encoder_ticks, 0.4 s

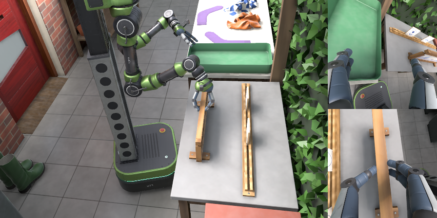R joints 14 -11 132 154 80 -14, 375 -418 149, -19 -49 -85, -95 30 5, 21, tips 0 -19 145, 12 19 147, -12 19 147. L joints 22 -17 130 80 -102 65, 429 142 192, 60 -51 -62, -33 -86 38, 126, tips 0 75 145, 12 -74 147, -12 -74 147. Torso joints 636. Base. Camera 168 -1556 1220, 1 74 -67, 99 -11 -11
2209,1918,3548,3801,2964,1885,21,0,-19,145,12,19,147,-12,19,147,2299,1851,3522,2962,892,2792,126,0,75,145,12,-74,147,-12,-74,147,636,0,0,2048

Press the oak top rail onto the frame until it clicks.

2207,1909,3534,3798,2945,1896,6,0,-5,140,12,6,143,-12,7,143,2299,1851,3522,2962,892,2792,126,0,75,145,12,-74,147,-12,-74,147,636,0,0,2048
